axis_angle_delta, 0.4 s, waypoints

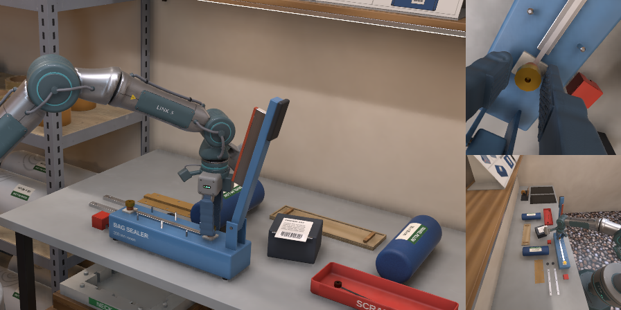R 393 -531 95, 0 0 -100, 100 5 0, 32. Base. Camera -1101 -1032 854, 90 28 -34, 31 -95 4

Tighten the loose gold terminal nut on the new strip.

position: -0.6 1.2 0.0; rotation: 0.00 0.00 1.00 53.5
base: 0.0 0.0 0.0
